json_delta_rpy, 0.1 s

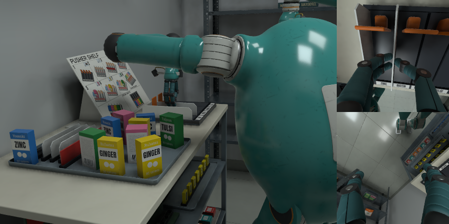R 311 -206 247, 0 -1 -100, 0 100 -1, 126, tips 0 -75 146, 12 74 147, -12 74 147. L 456 224 65, -7 7 -100, 76 -64 -10, 2, tips 0 11 145, 12 -8 146, -12 -8 146. Base. Camera -805 693 400, 91 -32 -27, -35 -94 -4

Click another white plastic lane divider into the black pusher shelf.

{"left": {"position": {"x": 0.5, "y": 0.0, "z": 7.3}, "grip": 0.13, "thumb": {"thumb_x": 0.0, "thumb_y": 7.8, "thumb_z": 0.0}, "index": {"index_x": 0.0, "index_y": -7.5, "index_z": -0.2}, "middle": {"middle_x": 0.0, "middle_y": -7.5, "middle_z": -0.2}}}
